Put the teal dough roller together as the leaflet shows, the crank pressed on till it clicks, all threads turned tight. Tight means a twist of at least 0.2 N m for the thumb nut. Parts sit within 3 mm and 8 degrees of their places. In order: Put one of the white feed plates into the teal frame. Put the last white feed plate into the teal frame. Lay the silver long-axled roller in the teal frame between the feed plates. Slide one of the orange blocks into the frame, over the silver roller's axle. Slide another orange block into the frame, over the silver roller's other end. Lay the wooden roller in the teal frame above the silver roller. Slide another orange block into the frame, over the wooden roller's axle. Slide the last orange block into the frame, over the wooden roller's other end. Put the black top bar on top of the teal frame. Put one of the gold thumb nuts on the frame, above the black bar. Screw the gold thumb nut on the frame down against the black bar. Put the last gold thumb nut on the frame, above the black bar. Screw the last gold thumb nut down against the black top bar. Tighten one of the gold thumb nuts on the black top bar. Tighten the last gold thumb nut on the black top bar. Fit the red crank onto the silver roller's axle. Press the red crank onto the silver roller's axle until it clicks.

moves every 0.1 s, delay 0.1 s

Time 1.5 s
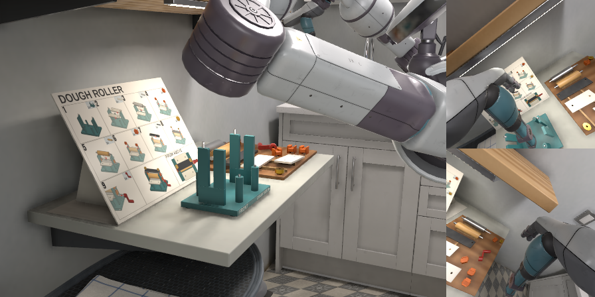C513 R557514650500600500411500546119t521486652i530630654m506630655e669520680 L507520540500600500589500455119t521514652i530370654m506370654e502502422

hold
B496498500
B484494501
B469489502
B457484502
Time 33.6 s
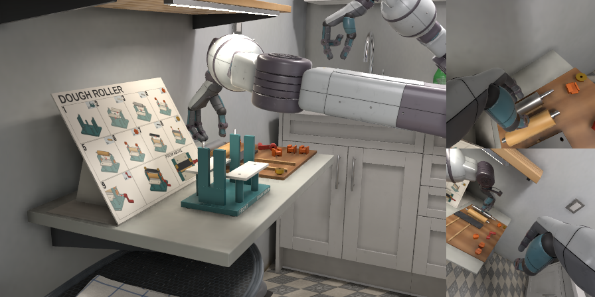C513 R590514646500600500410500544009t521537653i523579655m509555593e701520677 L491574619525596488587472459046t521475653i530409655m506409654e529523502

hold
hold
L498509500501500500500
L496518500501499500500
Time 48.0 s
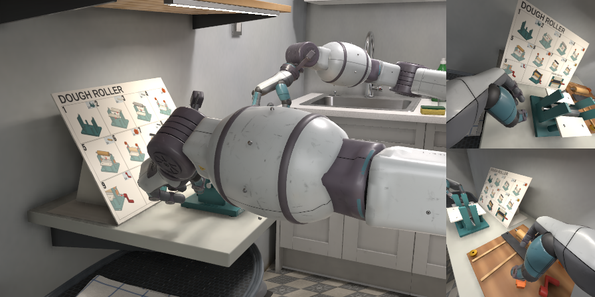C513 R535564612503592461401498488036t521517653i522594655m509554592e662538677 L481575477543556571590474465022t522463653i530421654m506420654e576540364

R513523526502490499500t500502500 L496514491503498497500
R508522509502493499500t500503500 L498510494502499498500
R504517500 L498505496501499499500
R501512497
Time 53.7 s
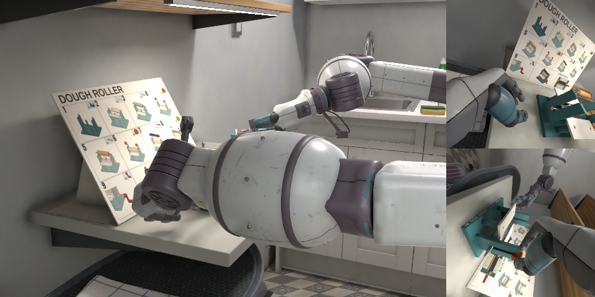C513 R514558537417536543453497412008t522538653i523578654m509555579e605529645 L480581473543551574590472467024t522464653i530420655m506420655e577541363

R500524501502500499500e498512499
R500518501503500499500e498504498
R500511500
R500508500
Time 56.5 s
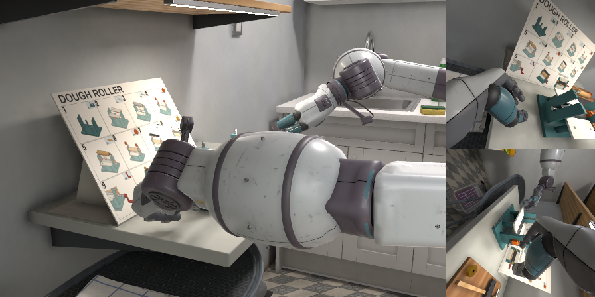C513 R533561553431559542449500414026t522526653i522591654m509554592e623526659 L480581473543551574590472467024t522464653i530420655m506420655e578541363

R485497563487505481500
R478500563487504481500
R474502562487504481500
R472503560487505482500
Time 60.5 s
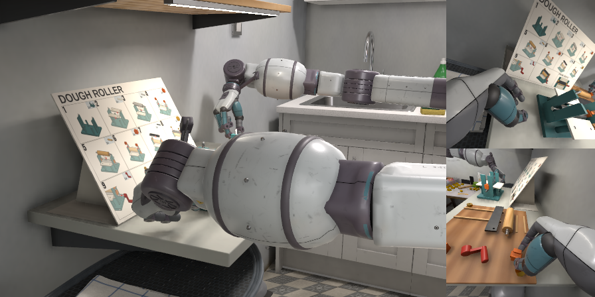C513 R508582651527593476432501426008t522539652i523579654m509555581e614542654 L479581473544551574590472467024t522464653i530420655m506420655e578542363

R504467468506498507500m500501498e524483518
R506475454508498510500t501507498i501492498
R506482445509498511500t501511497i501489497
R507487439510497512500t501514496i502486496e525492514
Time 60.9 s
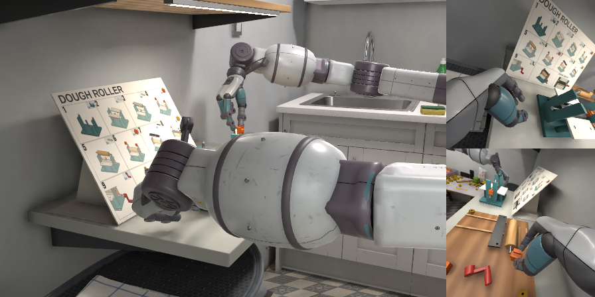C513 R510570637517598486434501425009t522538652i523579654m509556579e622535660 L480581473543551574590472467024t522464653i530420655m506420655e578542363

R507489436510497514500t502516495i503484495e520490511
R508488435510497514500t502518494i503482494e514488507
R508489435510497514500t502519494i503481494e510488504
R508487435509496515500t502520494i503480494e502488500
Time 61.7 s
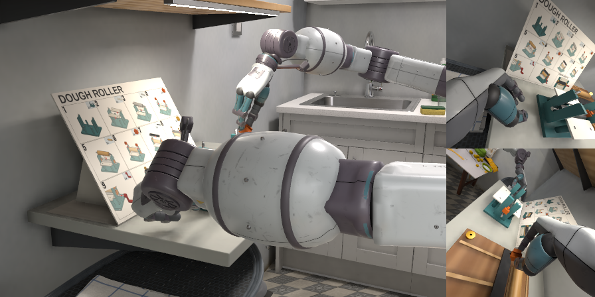C513 R515559583476595518441500419008t521539652i524579654m509556579e630523663 L480581473544551574590472467024t522464653i530420655m506420655e577542363

R509483438509496515500t502515496i502484495m500500499e482476484
R507484439509497514500t501511497i501489497
R504482438509497515500t501508498i501492498
R500484439509497515500e468480470
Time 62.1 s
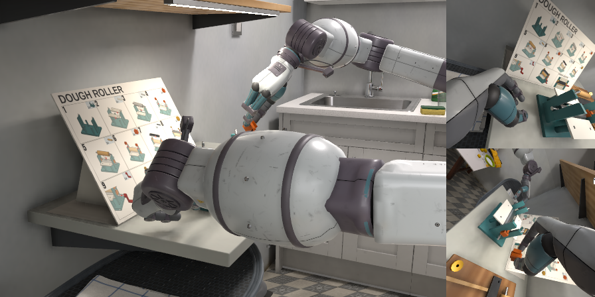C513 R517550553452582530446500416009t522538652i523579654m509556578e618511653 L480581473544551574590472467024t522464653i530420655m506420655e577541363

R495484440509497515500t502509498e465481465
R487486440508497515500e462485460
R481489441508497515500t502512497i502489497e461487455
R476494443509497516500t502514496i502486496m500500501e461491451
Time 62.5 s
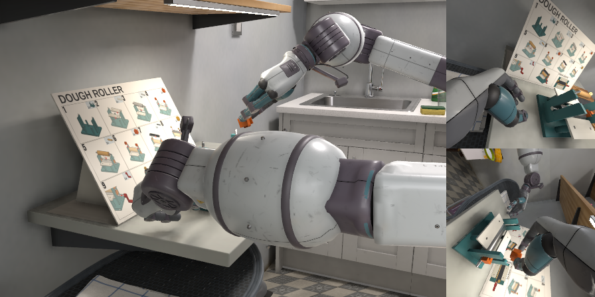C513 R513544530436568537449499414009t522538653i523579654m509556578e606505640 L480581473543551574590472467024t522464653i530420655m506420655e577541363

R472497445509497516500t502517495i503484495e463497451
R471503449508497515500t502519494i503482494e466504453
R471509455507497514500t502521493i503480493e470511457
R478514468505497512500e478514468
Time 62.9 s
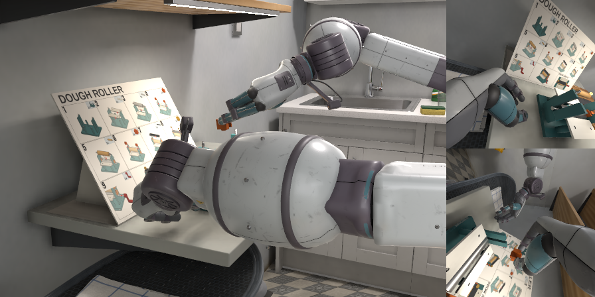C513 R500542507422547541453499412008t522539652i524579654m509556579e590503618 L480581473543551574590472467024t522464653i530420655m506420655e577541363

R487518482504498508500e486516483
R494516493502499505500e492513492
R498514499t502519494i503481494e496511499
R499508500t502512497i502488497m500500499
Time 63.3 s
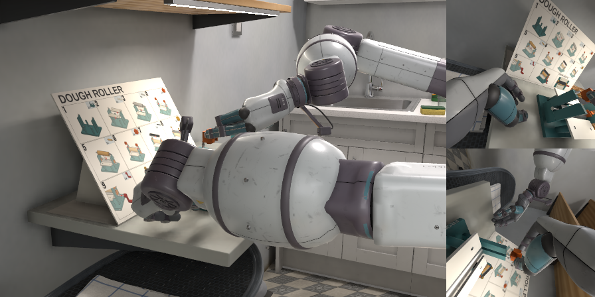C513 R495549499417537541455498411008t522539652i523579654m509556579e583508608 L480581473543551574590472467024t522464653i530420655m506420655e578541363

Rt501507498i501492498
hold
hold
R501500502
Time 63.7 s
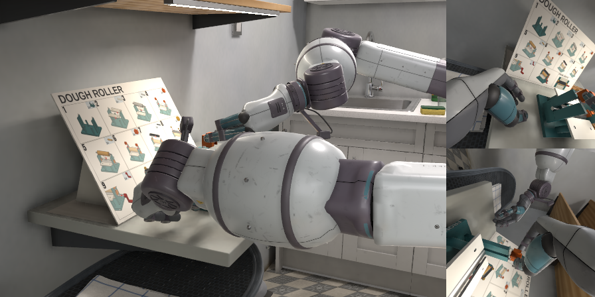C513 R495550499417537541455498411009t522538652i523579654m509556578e582510608 L480581473543551574590472467024t522464653i530420655m506420655e578541363

R501502503
R501507502499501500500
R500512501
R500518500500500500500
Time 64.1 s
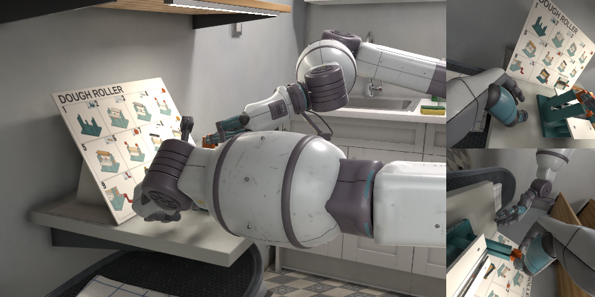C513 R495552500417537542454497411009t522538652i523579654m509556578e582511609 L480581473543551574590472467024t522464653i530420655m506420655e577541363

R500523500e496511499
R500527500t501511498i501489497m500500501
R500527500t501509498i501491498
R500523501498500501500t501508498i501492498
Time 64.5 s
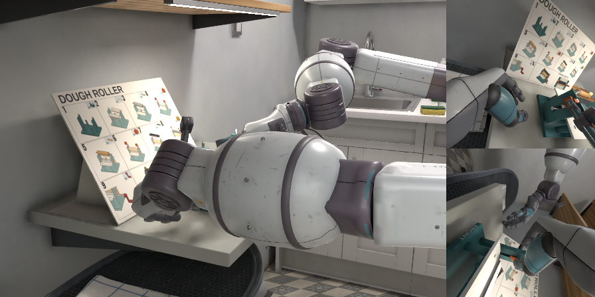C513 R495562500417537541454497411009t522538653i523579654m509556578e581517609 L480581473543551574590472467024t522464653i530420655m506420655e577541363

R500518500
R500512500498500501500e499510501
R500508500
hold
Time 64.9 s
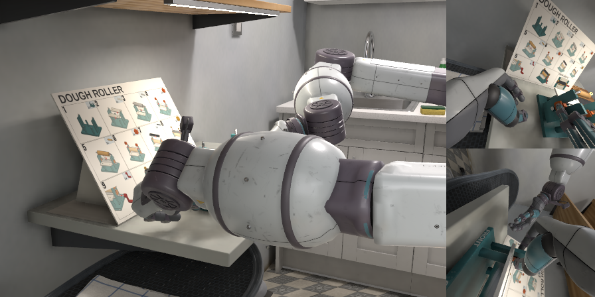C513 R495569500416537540454494411009t522538653i523579654m509556579e580524609 L480581473543551574590472467024t522464653i530420655m506420655e578541363

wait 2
Rt501504499i501496499
R501500500t499500500i500499500
Rt500499500i500501500
hold
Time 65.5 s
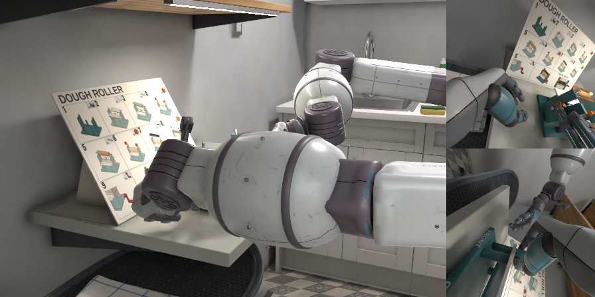C513 R495570500416537540455494411010t522537653i523580655m509556579e580525609 L480581473543551574590472467024t522464653i530420655m506420655e578541363

Rt500499500i500501500
Rt500499500i500501500
Rt500495500i499505500m500500501
Rt500493500i499507500m500499506
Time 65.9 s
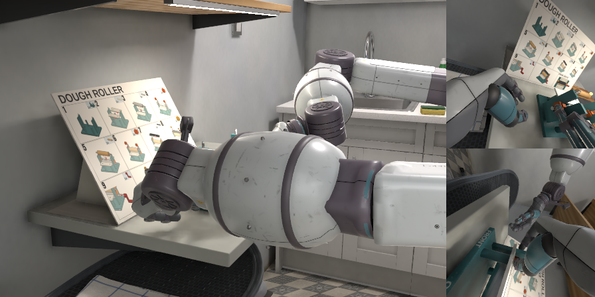C513 R496570500416537540455494411012t522536653i523581655m509556579e580525609 L480581473543551574590472467024t522464653i530420655m506420655e577541363

Rt500493500m500498509
Rm500498509
R501499499i500501500m499500507
R510495495t500496501i500503500m499501505
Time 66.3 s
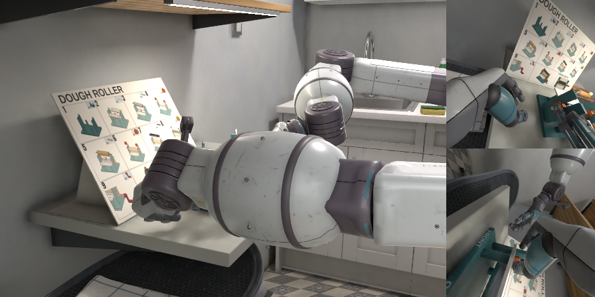C513 R496570500416537540455494411022t522529653i522588655m509554587e580525609 L480581473543551574590472467024t522464653i530420655m506420655e577541363

R520491491t500493501i499506500m500500503
R532484490500502498500t500490500i499509500m500500502e499486492
R540477493499506496500t500490500i499509500e500477492
R542469504497512492500e502474494 Le500500500
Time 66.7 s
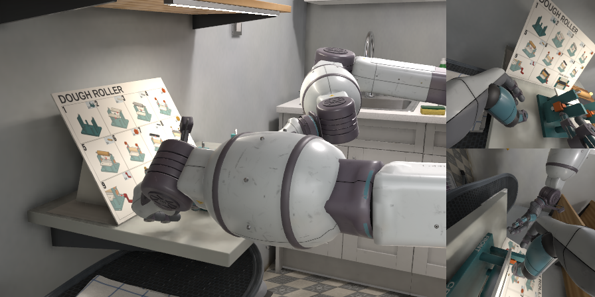C513 R504566497417538541454494412031t521522654i522594655m509554592e580522608 L479581473544551574590472467024t522464653i530420655m506420655e578541363

R541465518495517488500e505475498
R538466529493519486500t500499500e508479506
R534466537492520487500e511481512
R526474546491521487500e513492522
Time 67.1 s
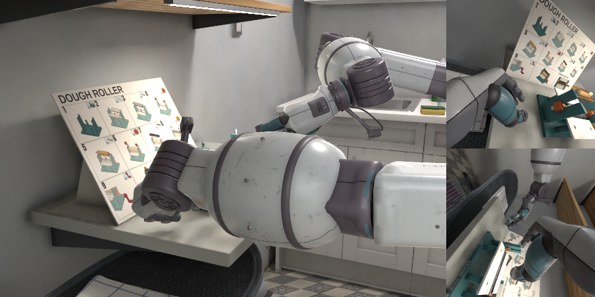C513 R522552504434553553436497424041t521516653i521600655m508554593e582512608 L480581473543551575590472467024t522464653i530420655m506420655e578541363

R516482553491521488500e515500528
R502493559490521488500e517508533
R490502561489521489500e518515535
R482510560488522490500e517521534
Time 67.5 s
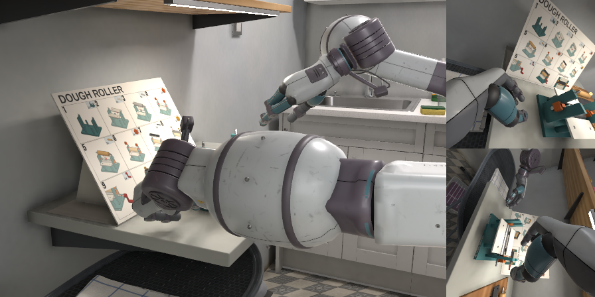C513 R530545526462571560416500446041t521516653i521600655m508554593e589512621 L480581473543551574590472467024t522464653i530420655m506420655e578541363

R478514558487522492500e517522531
R476515556487521493500e517521528
R475517556487520494500
R475518557486520495500
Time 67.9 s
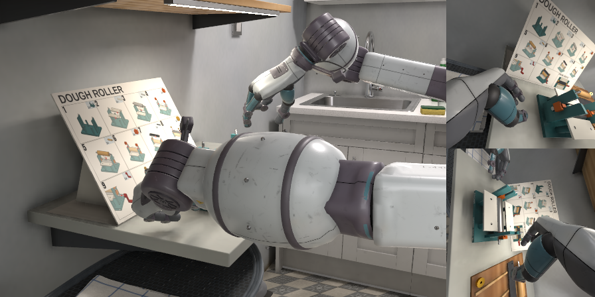C513 R523551551491585552403505475041t521516653i521600655m508554593e596521634 L480581473543551574590472467024t522464653i530420655m506420655e578542363

R475518557486521497500
R475517558486521498500e518521521
R476517558485521499500e519520520
R478516558485521500500e519521519
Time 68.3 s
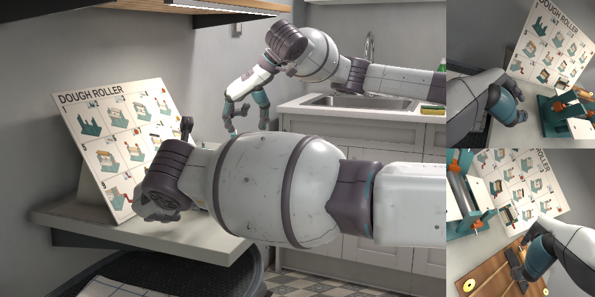C513 R513560575510594531401509504041t521516653i521600655m508554593e603532644 L480581473543551574590472467024t522464653i530420655m506420655e578541363

R480517558486520501500e517521516
R481517555487519502500e516519514
R483515549488518503500e516516513
R489514536491514503500
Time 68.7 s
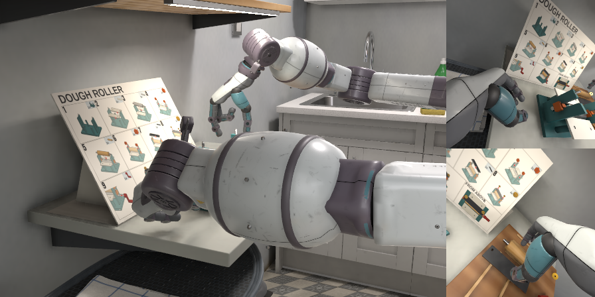C513 R504567599516599505406513532041t521516653i521600655m508554593e611541651 L480581473543551574590472467024t522464653i530420655m506420655e578541363

R493512523495509503500
R497511511
R500509503
R501505499500500500500
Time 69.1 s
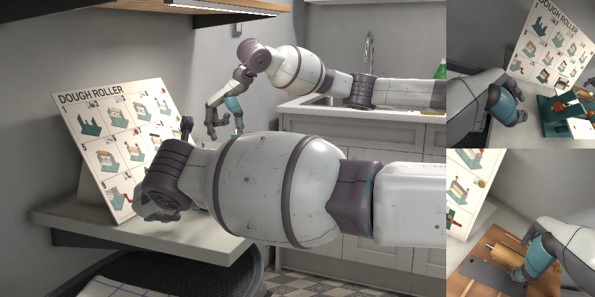C513 R500573610513599493412514544041t521516653i521600655m508554593e615546654 L480581473543551574590472467024t522464653i530420655m506420655e578541363

R500502499
hold
hold
R500510499501499500500t500502500i500498500
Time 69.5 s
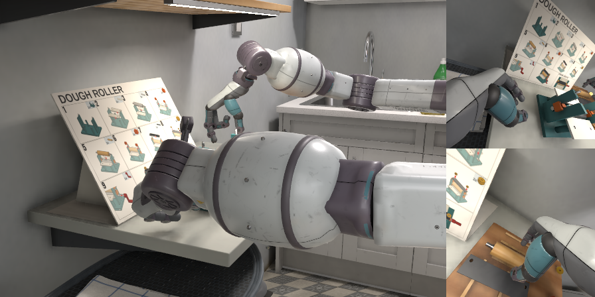C513 R500574610513599493412515544041t521516653i521600655m508554593e615547655 L480581473543551574590472467024t522464653i530420655m506420655e578541363

R500520498501498500500t500506500i500495500
R500522499t500509500i501491500
R501516500t500511500i501490500
R502512499t500511500i501489500
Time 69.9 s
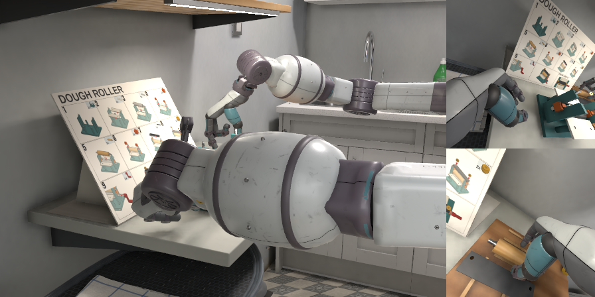C513 R500582610513599495411514543031t521522653i522594655m508554593e616550655 L480581473543551574590472467024t522464653i530420655m506420655e578542363

R502508499t500510500i501489500e502501501
R501504500t500510500i501494500
R500501500t501504499i501494499
Rt502516495i503481495m500500497
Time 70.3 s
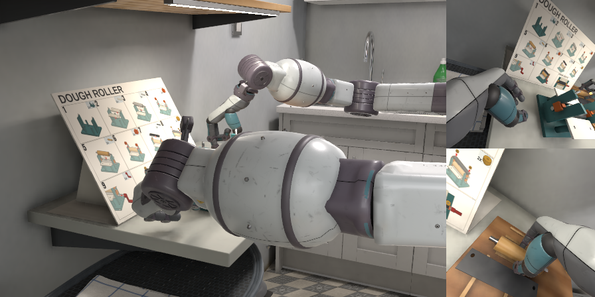C513 R501584610513599495411514543020t521530654i523587655m508554593e617552655 L480581473543551574590472467024t522464653i530420655m506420655e578541363

Rt503528490i505469489m500499496
Rt503533489i505467488
Rt504535489i506466488m500500496
Ri506467488m500500496
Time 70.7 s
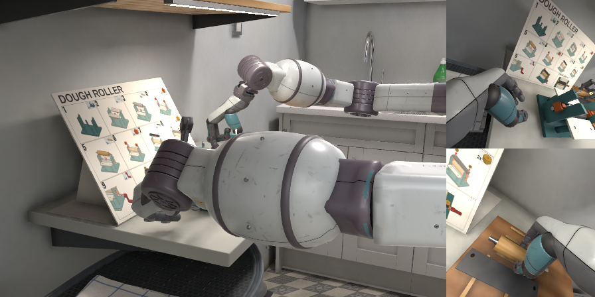C513 R501585610513599495411514543018t521530653i523584654m509553589e617552655 L480581473543551574590472467024t522464653i530420655m506420655e577541363

Rm500500496
Rt502535488m500500496
hold
R500498500t503535488m500500496
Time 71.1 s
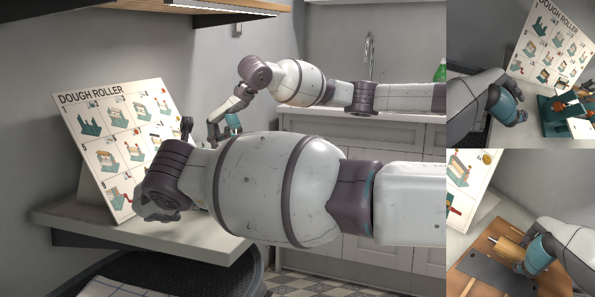C513 R501585610513599495411514543018t522531653i525584655m509553584e617552655 L480581473543551574590472467024t522464653i530420655m506420655e577541363

R500487499
R502475497m500501497
R509465484
R516463470e494481497
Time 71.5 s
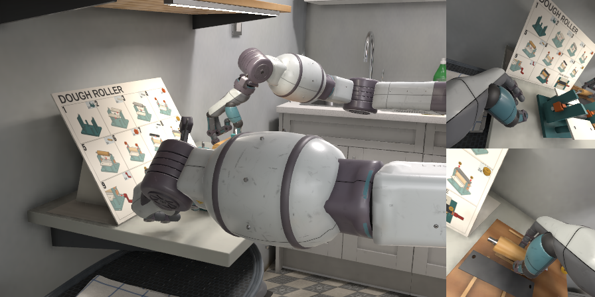C513 R502578608513599494411514543018t521531653i525584655m509554580e616550655 L479581473543551574590472467024t522464653i530420655m506420655e578541363

R522466457501500500500t505534488m500502499e492481495
R526470449501500500500e489485492
R527473446e486487489
R525474446500500500500e483485486
